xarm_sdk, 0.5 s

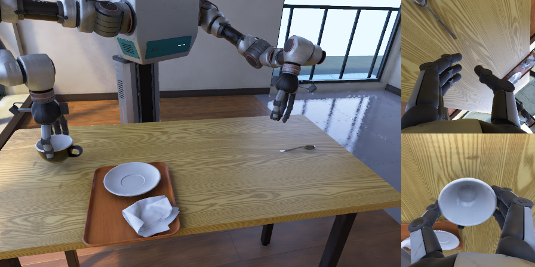R 273 -603 825, 0 0 -100, -82 58 0, 95, tips 0 -59 145, 23 48 147, 0 54 146, -23 49 147. L 691 -10 879, 7 -40 -91, 16 -90 40, 23, tips 0 21 145, 23 -20 147, 0 -20 146, -23 -20 146. Base. Camera 1101 -873 1286, -58 66 -47, 74 68 4
right.set_servo_cartesian([273.4, -603.2, 824.7, 179.9, 0.1, -125.2])
right.set_gripper_position(638)
right.move_thumb(0.0, -58.7, 145.1)
right.move_index(23.0, 48.2, 146.8)
right.move_middle(0.0, 53.7, 146.4)
right.move_ring(-23.0, 49.2, 146.8)
left.set_servo_cartesian([690.8, -10.0, 878.7, 156.2, 0.1, 10.1])
left.set_gripper_position(158)
left.move_thumb(0.0, 21.4, 144.6)
left.move_index(23.0, -20.0, 146.6)
left.move_middle(0.0, -19.8, 146.3)
left.move_ring(-23.0, -20.1, 146.3)
base.move(0.0, 0.0, 0.0)

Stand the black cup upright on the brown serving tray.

right.set_servo_cartesian([358.1, -611.9, 863.3, 180.0, 0.1, -130.8])
right.set_gripper_position(537)
right.move_thumb(0.0, -39.1, 146.3)
right.move_index(23.0, 36.6, 146.7)
right.move_middle(0.0, 37.8, 146.4)
right.move_ring(-23.0, 37.5, 146.9)
left.set_servo_cartesian([690.8, -9.6, 878.7, 156.1, 0.1, 10.1])
left.set_gripper_position(159)
left.move_thumb(0.0, 21.5, 144.6)
left.move_index(23.0, -20.2, 146.7)
left.move_middle(0.0, -20.2, 146.4)
left.move_ring(-23.0, -20.5, 146.3)
base.move(-0.1, 0.0, 0.0)
